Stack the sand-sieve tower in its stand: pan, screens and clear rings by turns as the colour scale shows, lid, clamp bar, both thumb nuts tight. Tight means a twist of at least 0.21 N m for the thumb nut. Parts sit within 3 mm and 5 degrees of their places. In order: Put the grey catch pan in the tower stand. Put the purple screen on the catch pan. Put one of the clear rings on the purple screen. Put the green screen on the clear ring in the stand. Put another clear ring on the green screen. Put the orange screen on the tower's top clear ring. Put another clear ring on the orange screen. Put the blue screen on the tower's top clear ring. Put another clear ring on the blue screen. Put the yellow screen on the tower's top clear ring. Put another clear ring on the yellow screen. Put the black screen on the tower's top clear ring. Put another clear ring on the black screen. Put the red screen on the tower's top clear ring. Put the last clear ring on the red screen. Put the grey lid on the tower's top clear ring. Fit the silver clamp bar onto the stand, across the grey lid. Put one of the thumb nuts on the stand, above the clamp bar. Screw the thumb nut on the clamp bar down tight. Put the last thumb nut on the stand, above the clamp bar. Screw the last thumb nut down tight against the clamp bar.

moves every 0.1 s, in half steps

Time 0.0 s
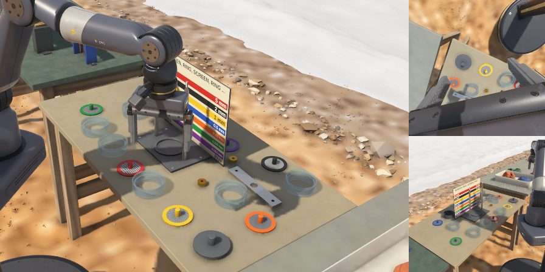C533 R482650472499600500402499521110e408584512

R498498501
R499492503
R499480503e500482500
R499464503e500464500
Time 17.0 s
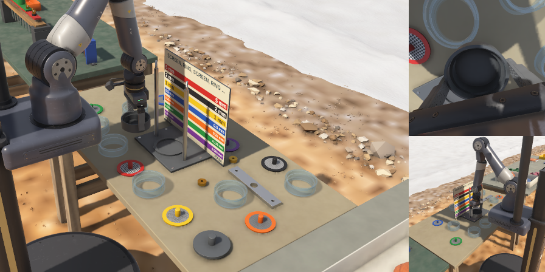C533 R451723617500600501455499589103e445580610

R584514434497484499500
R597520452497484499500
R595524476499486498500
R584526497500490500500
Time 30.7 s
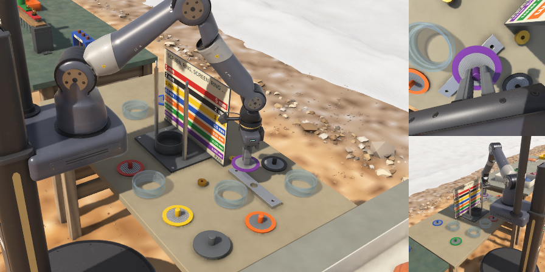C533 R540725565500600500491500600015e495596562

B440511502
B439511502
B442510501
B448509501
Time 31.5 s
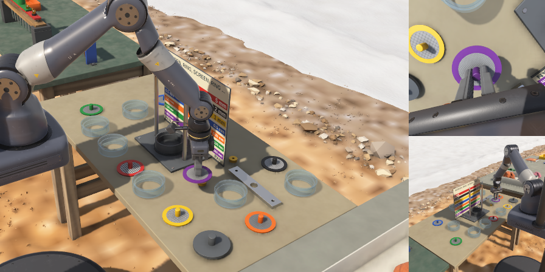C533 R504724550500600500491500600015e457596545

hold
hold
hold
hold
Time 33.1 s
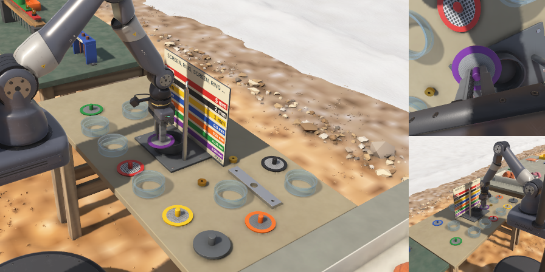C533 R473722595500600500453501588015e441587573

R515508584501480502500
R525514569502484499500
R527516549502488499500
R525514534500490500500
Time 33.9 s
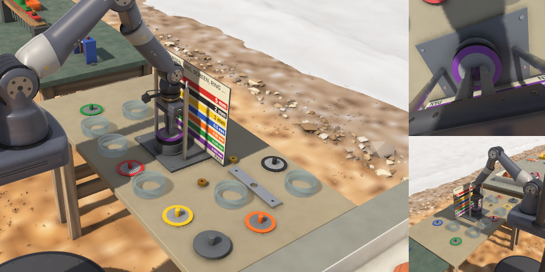C533 R480726610500600500442500581015e443596583

R499500498
hold
R499504498
R501510497
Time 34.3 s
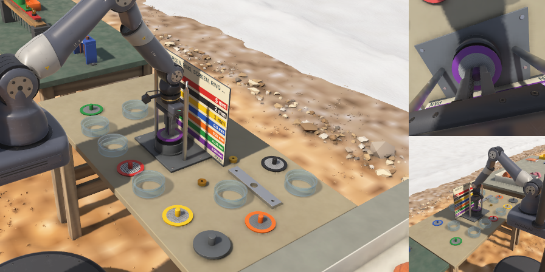C533 R480727610500600500442500581015e443597583

R501520497
R499524498
R499522498
R500516500
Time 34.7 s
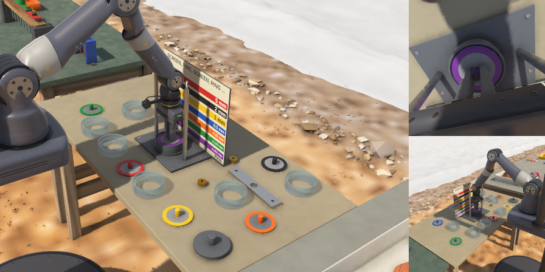C533 R480732610500600500442500581015e445600584

R499508498
R499502498
R499500498
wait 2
R499500498500500500512
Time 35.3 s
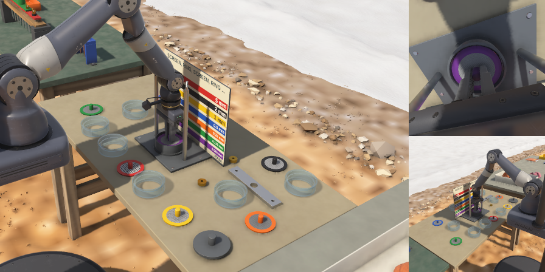C533 R480733610500600500442500581015e445602584

hold
hold
hold
R492484495
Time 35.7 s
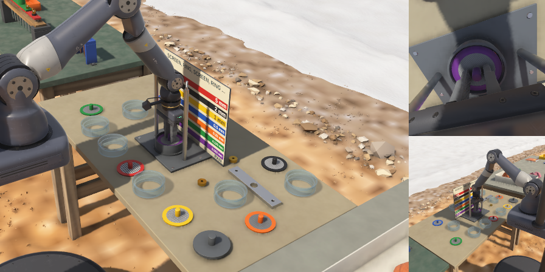C533 R480733610500600500442500581027e445602584

R484460489
R466452483500498500540
R442462476500498500540
R419480478500500500540
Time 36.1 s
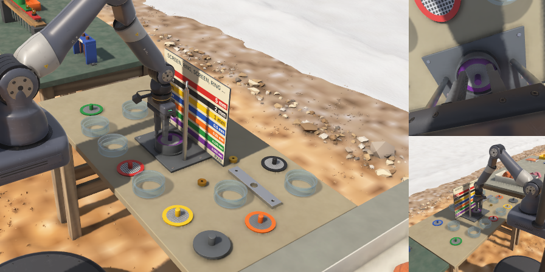C533 R470725606500600500441500581042e440592582

R403496486500500500540
R395508495500500500540
R393514501500500500540
R401516501500500500540
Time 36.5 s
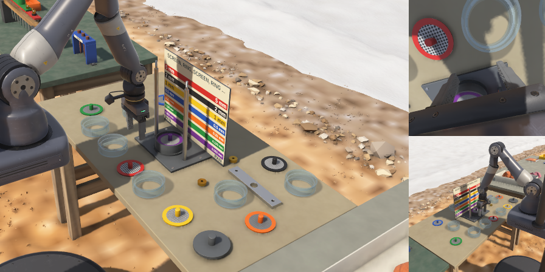C533 R448727605501600500441501581078e431587586

R409516500501500502537
R426516500
R440514501
R461508500
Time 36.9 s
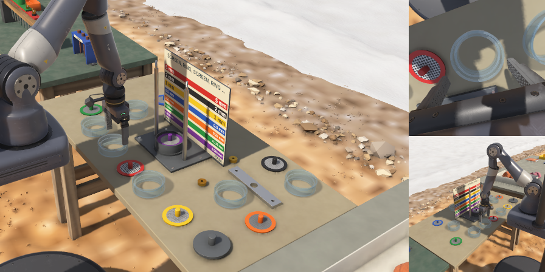C533 R433730605500600500441500581110e425588593

R483502499
hold
hold
hold
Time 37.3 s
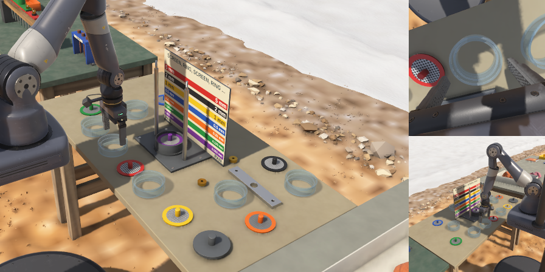C533 R432730605500600500441500581110e424588594

hold
R502498499
hold
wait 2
R492508495
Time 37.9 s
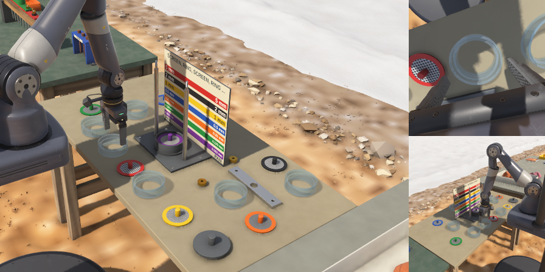C533 R432730605500600500441500581110e424588594

R488514491
R490512492
R496510498
R499520498
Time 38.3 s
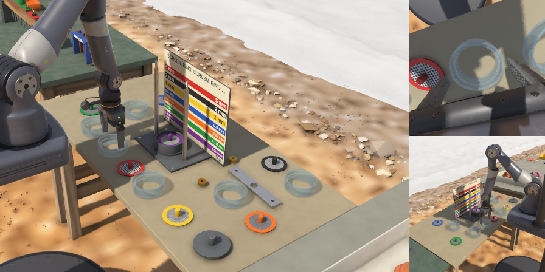C533 R431733604500600500441500581110e424590596

R499530498
R501530497
R499524498
R499514498
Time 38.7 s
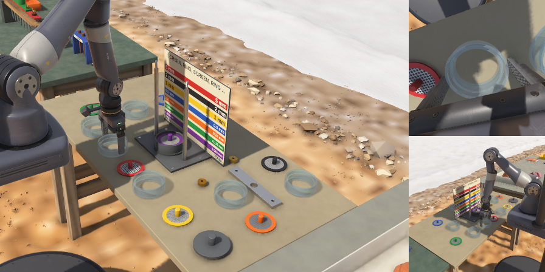C533 R431739604500600500441500581110e427596599

R499506498
hold
hold
R502498499500500500482
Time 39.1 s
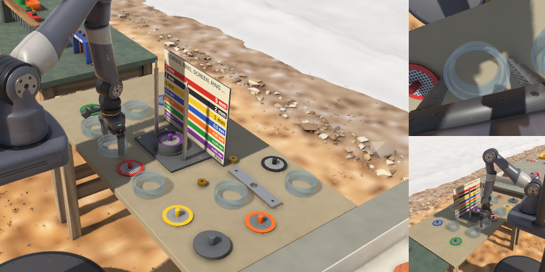C533 R430740604500600500441500581110e427597599

hold
hold
hold
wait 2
R503476498
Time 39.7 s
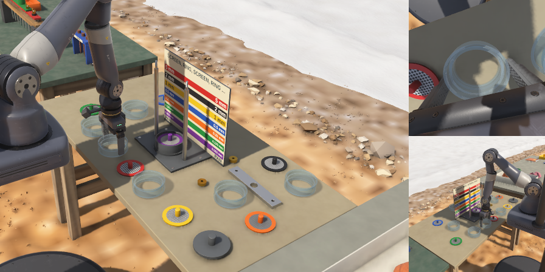C533 R431740604500600500441500581104e427597599

R515454498
R537442496
R560444495
R577448496
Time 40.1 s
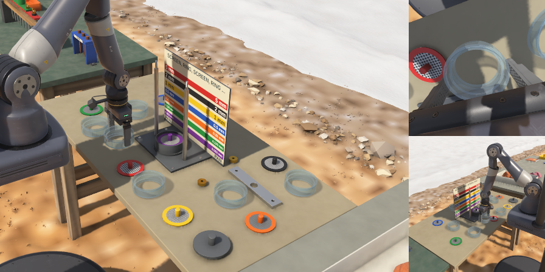C533 R438729604500600500441500581104e427588591

R587454497
R591460497499498498500
R592464499
R592472501
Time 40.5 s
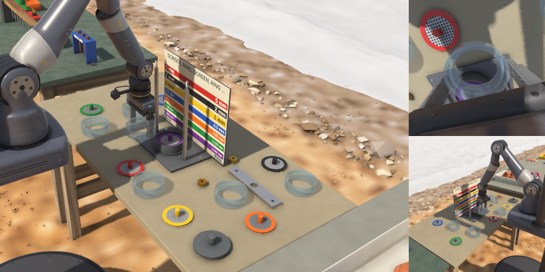C533 R458720604500600500441500580104e432584581

R589480505
R580496513
R565510519500502500500
R548516523
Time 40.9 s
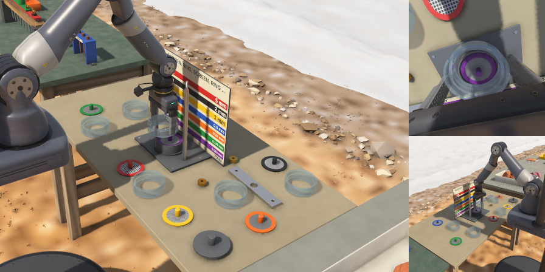C533 R476719607500600500441500581104e439589580

R535516519
R518510510
hold
hold
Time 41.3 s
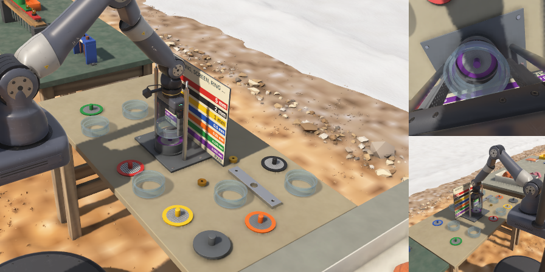C533 R481722610500600500441500581104e441594581

hold
hold
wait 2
R496498498
hold
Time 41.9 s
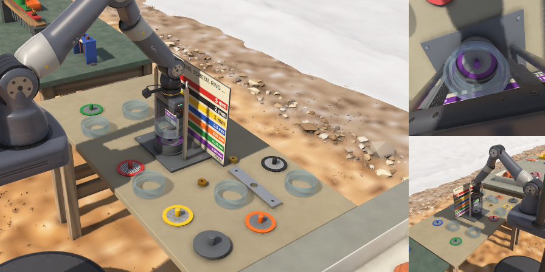C533 R480722610500600500441500581104e441594581

hold
hold
R499506498
R497516499
R497524499
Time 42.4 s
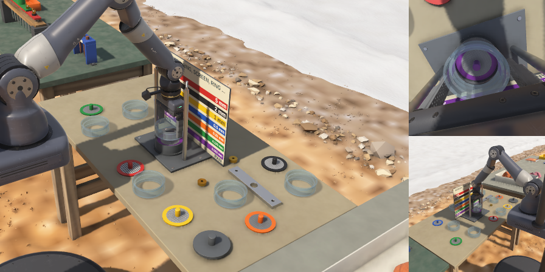C533 R480724610500600500441500581104e442595582

R500526500
R499522498
R499516498
R499508498
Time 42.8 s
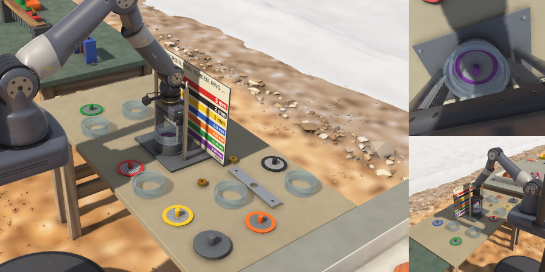C533 R480729610500600500441500581104e444598583

R499504498
hold
hold
R499500498500502500510
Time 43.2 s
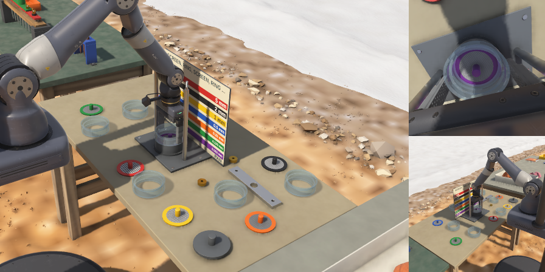C533 R480730610500600500441500581104e444599583

hold
hold
hold
R499494498
R490474492
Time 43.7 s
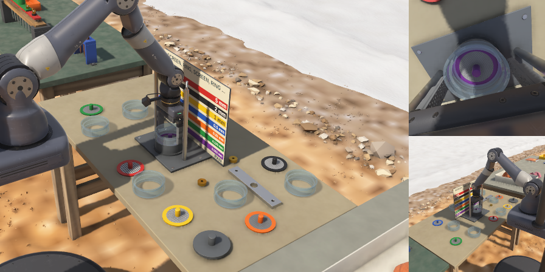C533 R480730610500600500442500581110e444599583

R477454485502500499460
R459450482500498500460
R441456484500498500460
R419472501500500500460
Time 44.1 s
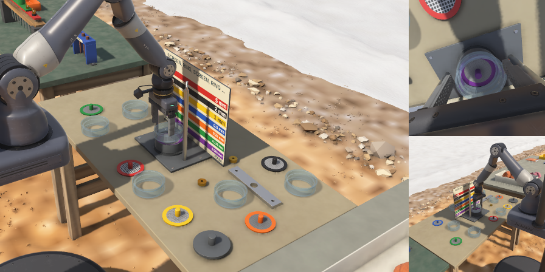C533 R472720607500600500441500581088e437588580

R405488519500500500460
R404502538500500500460
R411508550501500502465
R417512561
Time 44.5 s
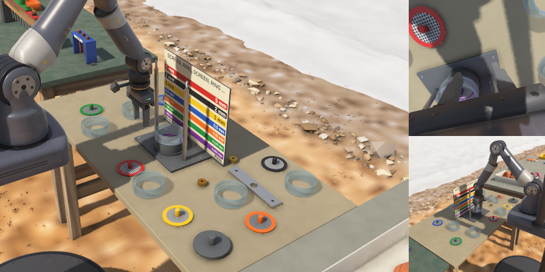C533 R452719614501600500441500581051e427584587

R422514568
R429512572
R432512573
R433514575
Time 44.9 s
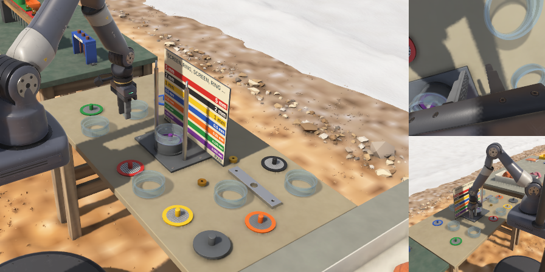C533 R436723630501600500441500581034e417588598

R433514575
R433512575
R433512575
R434514577
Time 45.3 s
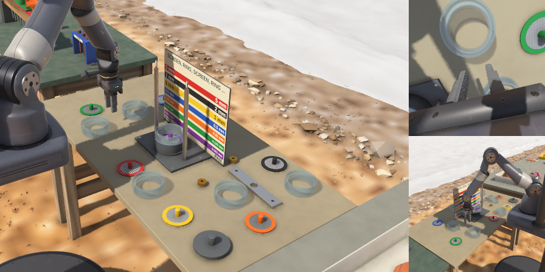C533 R421726647501600500441500581034e407593608

R436514576
R435514574
R435514571
R441514565
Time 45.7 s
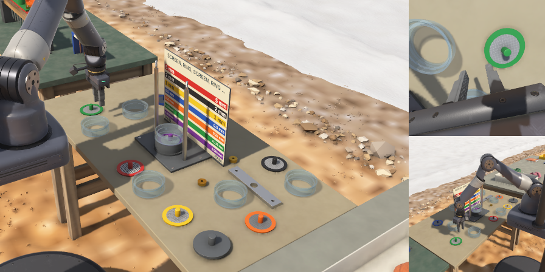C533 R407729663501600500442501581034e397601616

R449512558
R459510545
R470508532
R484504516
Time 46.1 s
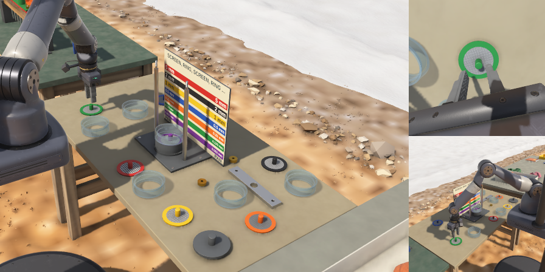C533 R398732674501600500441501581034e391608620

R494500506
hold
R501498497
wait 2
R502498496
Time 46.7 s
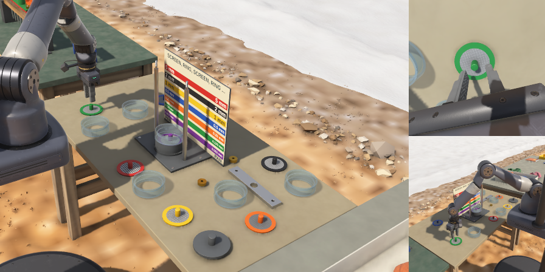C533 R397732675501600500441500581034e391609621

hold
hold
hold
R504508495
R505520492
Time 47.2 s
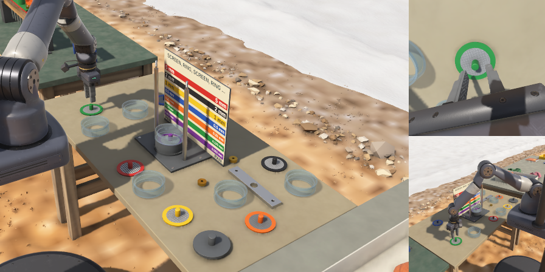C533 R398733675501600500441500581034e391609621

R503530493
R501534497
R502532499
R502522499
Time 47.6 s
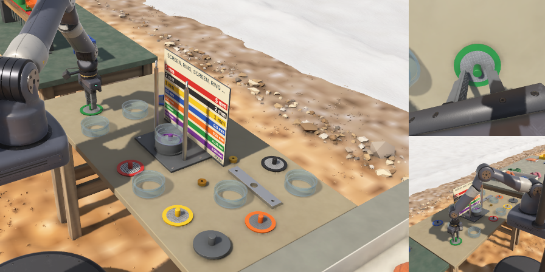C533 R398740674500600500441500581034e392614623

R499512498
R499506498
hold
hold
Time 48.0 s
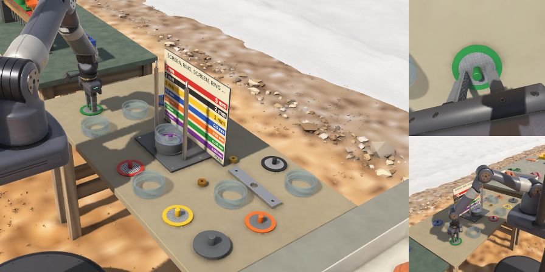C533 R398742674501600500441500581034e392616623

R501498497500500500473
hold
hold
R499498498
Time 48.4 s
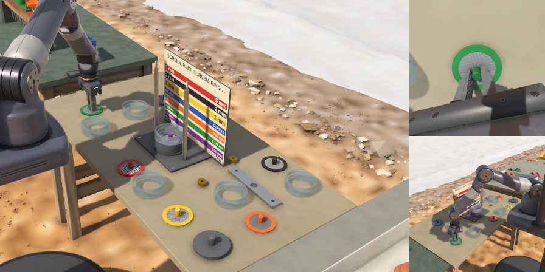C533 R399742674501600500441500581016e392616623

hold
hold
hold
hold
R505474492
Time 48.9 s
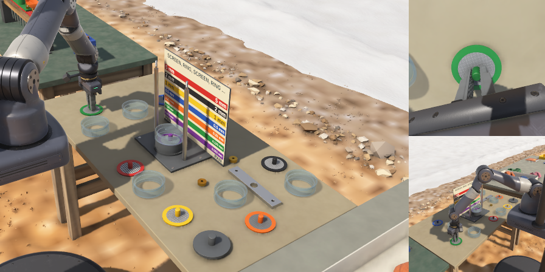C533 R398742674500600500441500581015e392616623

R512448486
R530438468
R545440450
R557448436
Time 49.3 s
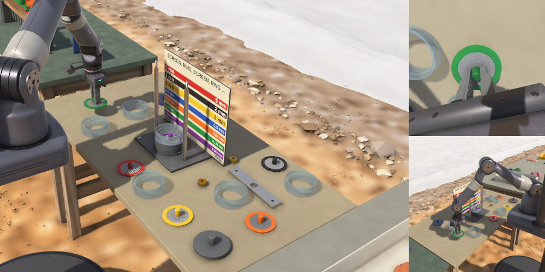C533 R406729666500600501441500581015e395604618

R562458428
R563470425
R564474420
R564478420
